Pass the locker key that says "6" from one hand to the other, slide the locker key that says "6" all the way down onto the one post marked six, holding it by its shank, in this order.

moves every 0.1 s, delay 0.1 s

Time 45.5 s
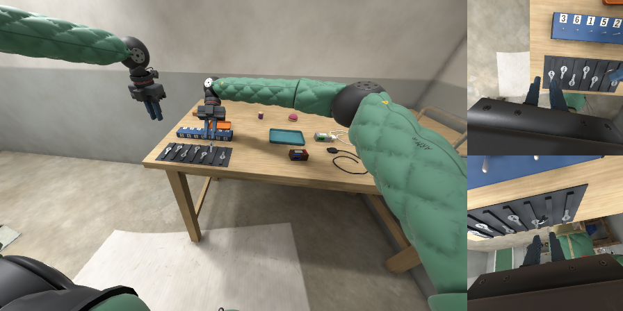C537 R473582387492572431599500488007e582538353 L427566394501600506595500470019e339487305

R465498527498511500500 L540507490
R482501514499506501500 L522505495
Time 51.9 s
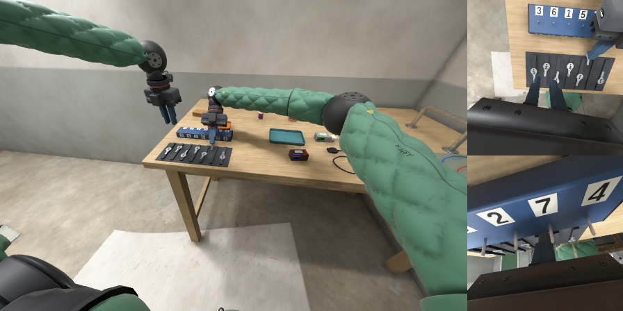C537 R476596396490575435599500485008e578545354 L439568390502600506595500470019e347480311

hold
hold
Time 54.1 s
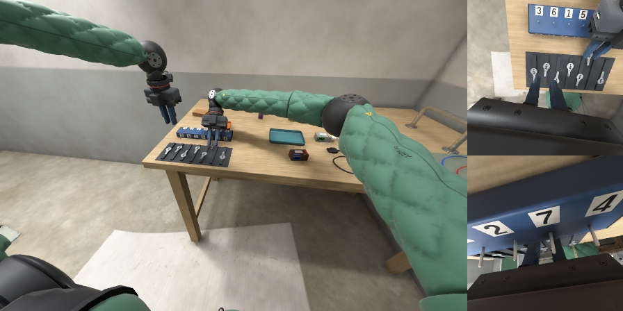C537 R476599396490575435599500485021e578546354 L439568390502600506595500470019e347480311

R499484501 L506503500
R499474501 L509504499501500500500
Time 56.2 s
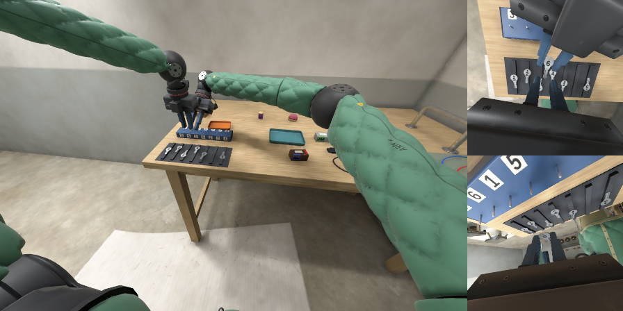C537 R456580399471572437590499457021e568540355 L454574392503600509595500470019e358475320

L501512505
L501513505500501501500
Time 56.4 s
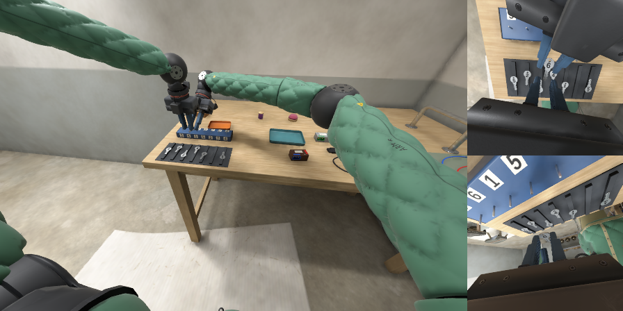C537 R456580399471572437590499457021e568540355 L454576393502600509595500469019e359475321

L501512504
L501508503
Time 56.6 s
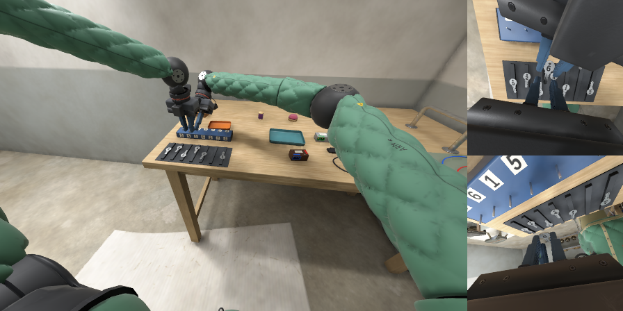C537 R456580399471572437590499457021e568540355 L454578393502600509595501469019e360476323

L500505502
L500503502
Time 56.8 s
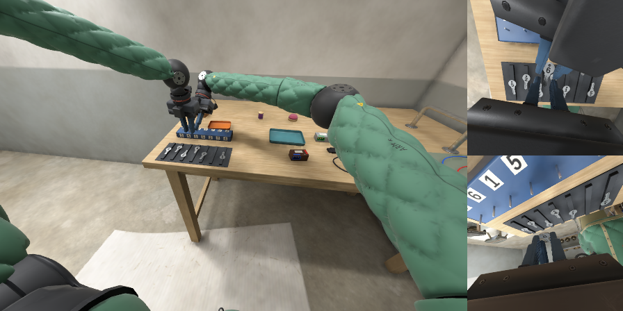C537 R456580399471572437590499457021e568540355 L454580394502600509595501469019e361476323

hold
hold
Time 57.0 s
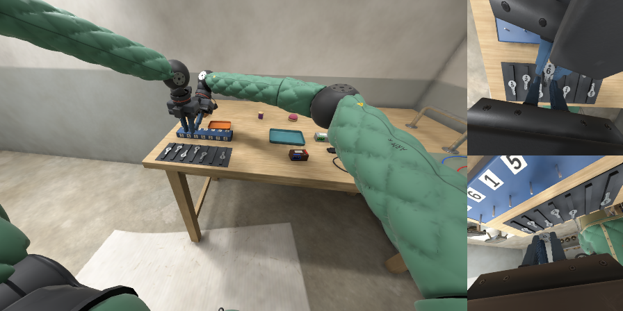C537 R456579399471572437590499457021e568540355 L454580394502600509595501469019e361476324

L500501501500500501480
hold
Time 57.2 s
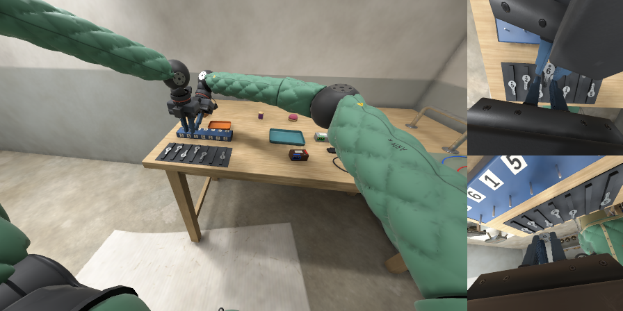C537 R456579399471572437590499457021e568540355 L454580394502600509595501469019e361476324

hold
L500502501
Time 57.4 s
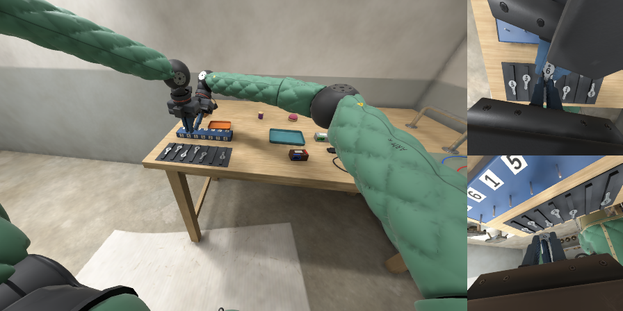C537 R456580399471572437590500457021e568540355 L454580394501600509595502468007e361475324

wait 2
R500502501500500500524
hold
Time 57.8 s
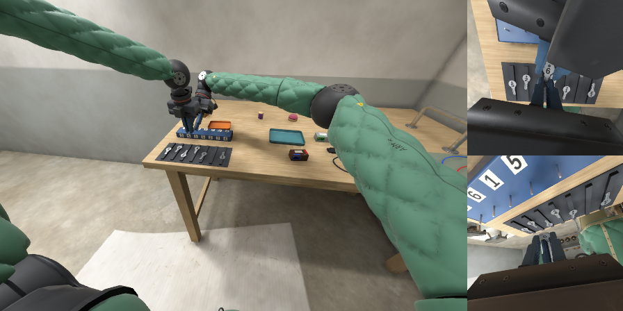C537 R456580399471572437590500457021e568540355 L454580394501600509595502468007e361475324

hold
hold
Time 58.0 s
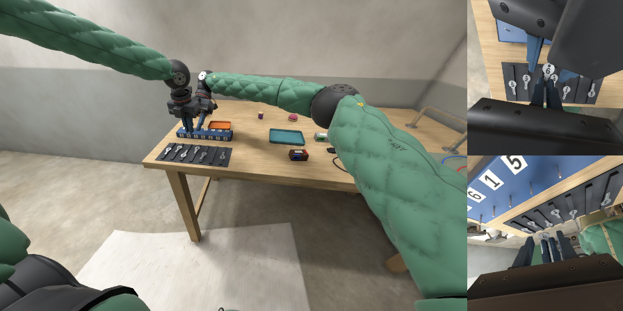C537 R456580399471572437590500457045e568540355 L454580394501600509595502469007e361475324

R501500503
R503499507
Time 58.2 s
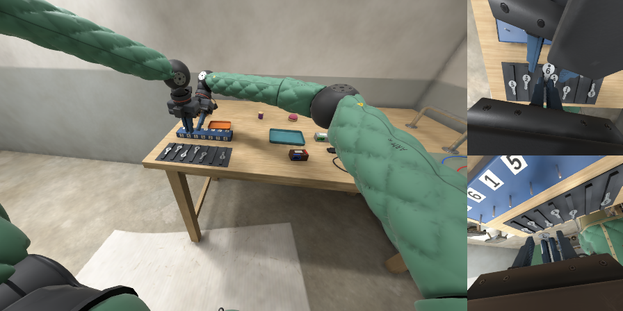C537 R456580399471572437590500457045e568540355 L454580394501600509595502469007e361475324

R509497511e502492499
R516495515 L499502502
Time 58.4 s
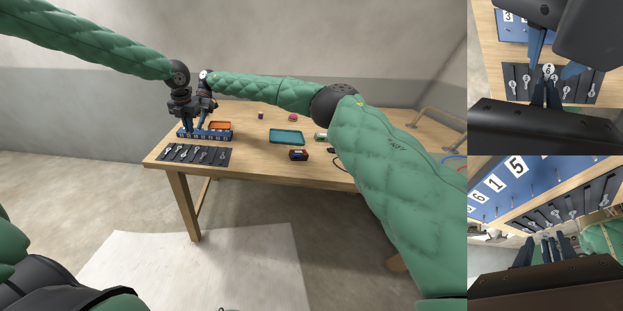C537 R457579401471572437590500457045e568540355 L454580394501600509595502469007e361475324

R527494511501500499500 L498502504
R539496500504499498500 L496503508500500499500
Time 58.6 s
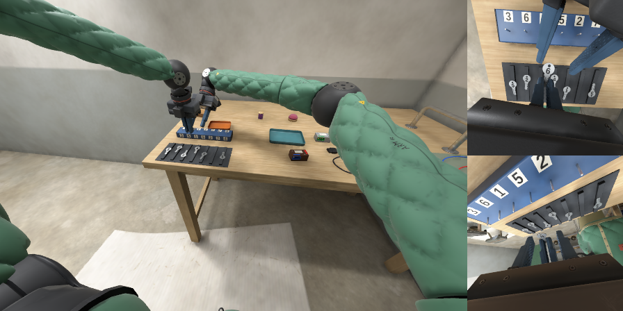C537 R460578403471572437590500457045e569538355 L454580394501600509595502469007e361476324

R544498490507497497500e549480490 L493503514501500499500
R540499486511496496500e546474488 L489503519502500499500
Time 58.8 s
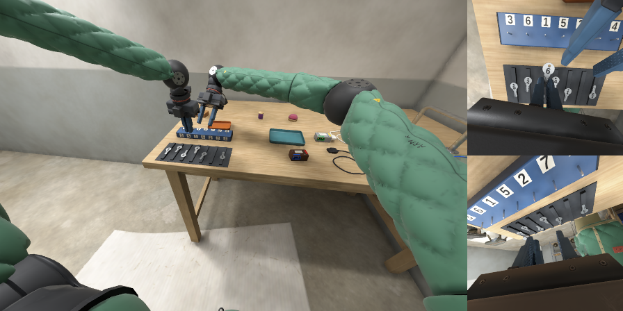C537 R471576402473575440591500458045e576537353 L453581396502600509595501468007e360476324

R532501487513495495500e538472487 L486503523503500499500
R523502490514494494500 L484504526503499499500
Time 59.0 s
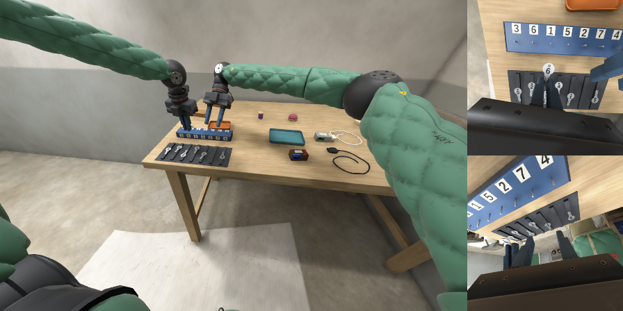C537 R479576399477581446592500461045e586531351 L450581400503599511595501468007e359478324

R517502492513495494500 L484505526502499499500
R513502494511496496500 L488507520502500499500
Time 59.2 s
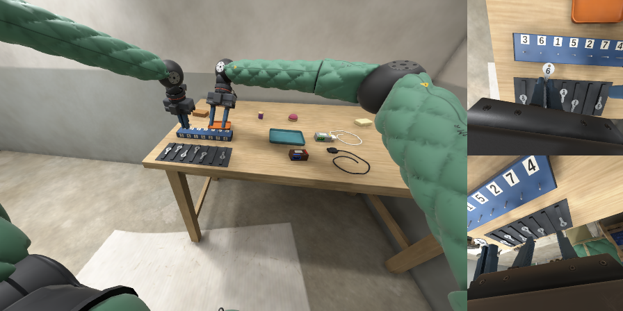C537 R483576397482586453593500464045e592526349 L447581405503599513595501469007e358480325

R511502497509497497500 L492508514
R506502498505498498500 L497509507
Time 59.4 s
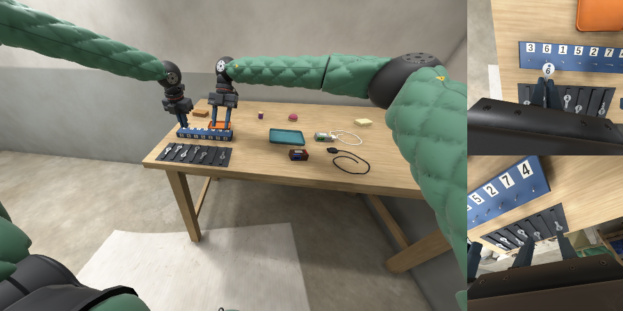C537 R486576396486590460594500467045e596522347 L445582409504599514595500469007e357482325

R503502499502499498500 L499507503
R501502501501499499500 L499504501
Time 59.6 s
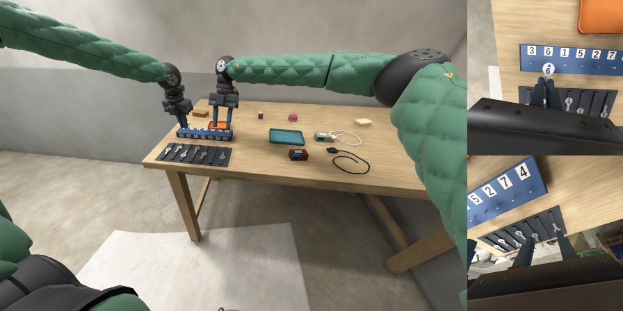C537 R487576395488592464595500469045e597521346 L444583411504599514595501469007e357482326

R500501501
hold
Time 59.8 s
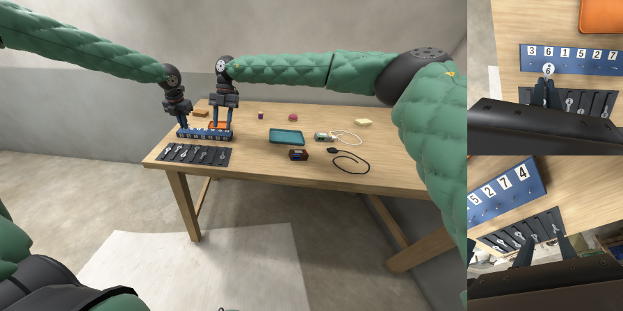C537 R488576395489593464595500469045e597520346 L444584411504599514595501469007e357483326

L500502501
L500503501
L500504501
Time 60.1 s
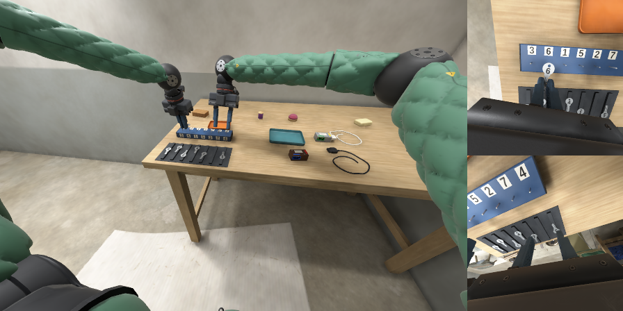C537 R488576395489593464595500470045e597520346 L444584411504599514595501469007e357483326

L499506501
L499507501
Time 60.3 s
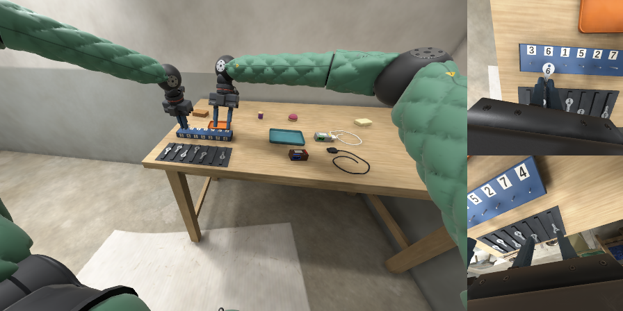C537 R488576395489593464595500470045e597520346 L444584411504599514595501469007e357483326

L500508501
L500508501
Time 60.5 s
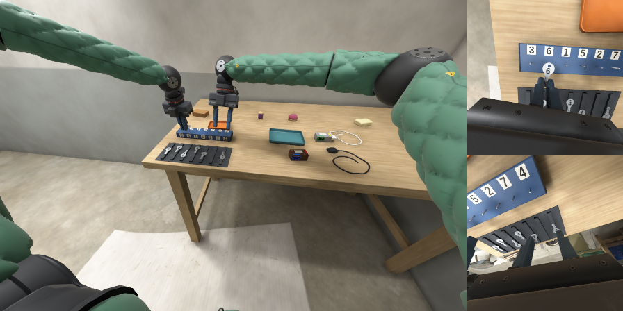C537 R488576395489593464595500470045e597520346 L444586411504599514595501469007e357483327

L500507502
L500507501
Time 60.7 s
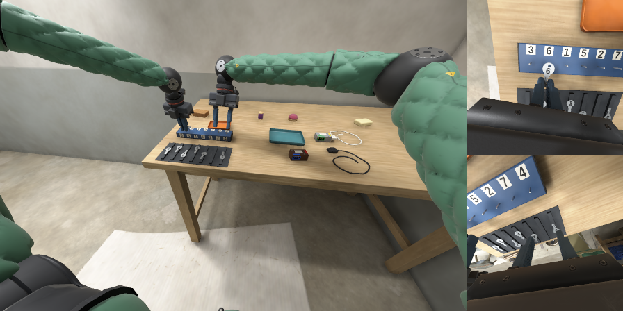C537 R488576395489593464595500470045e597520346 L444587411504599514595501469007e357483327

L500508501
L499508501
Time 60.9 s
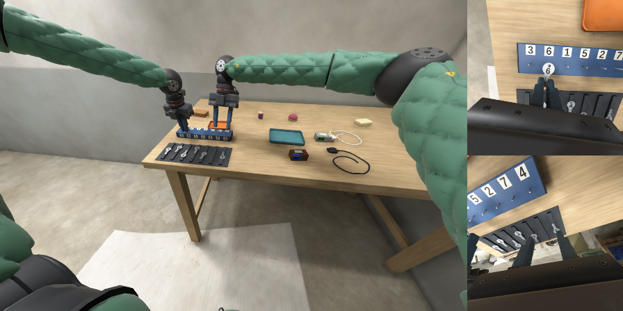C537 R488576395489593464595500470045e597520346 L444588411504599515595501469007e357484328

L499508501
L500508501
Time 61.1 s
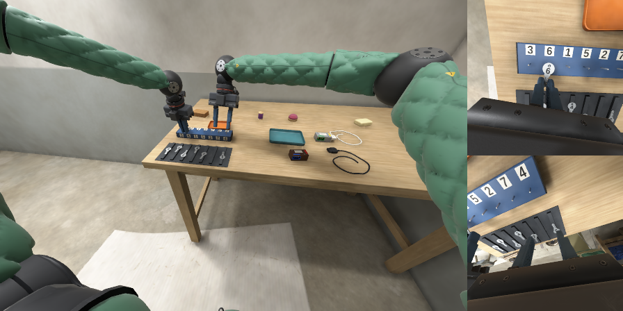C537 R488576395489593464595500470045e597520346 L444590411504599514595501469007e357484328

L500507501
L500507501
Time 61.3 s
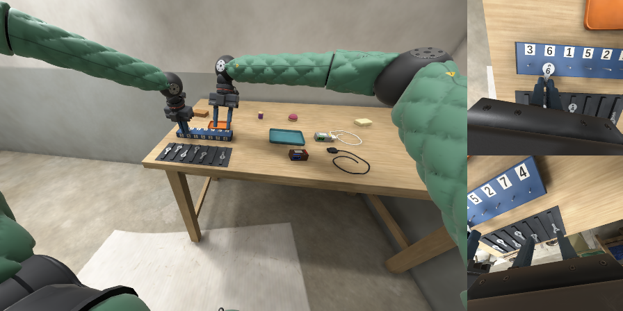C537 R488576395489593464595500470045e597520346 L444591411504599514595501469007e358484329

L500507501
L500506501
